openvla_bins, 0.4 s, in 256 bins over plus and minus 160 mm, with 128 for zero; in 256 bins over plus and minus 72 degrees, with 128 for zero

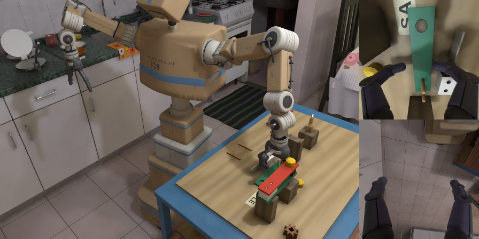R -474 -161 1421, 6 83 55, 80 28 -52, 126, tips 0 -74 146, 0 74 147. L 358 202 1132, 6 83 55, -69 -36 62, 49, tips 0 33 131, 0 -33 132. Base. Camera 1630, -6 -84 -55

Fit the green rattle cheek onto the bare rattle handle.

128 128 128 128 128 128 255 128 128 128 128 128 128 120 124 135 128 128 128 99 128 128 128 128 128 128 128 128 128
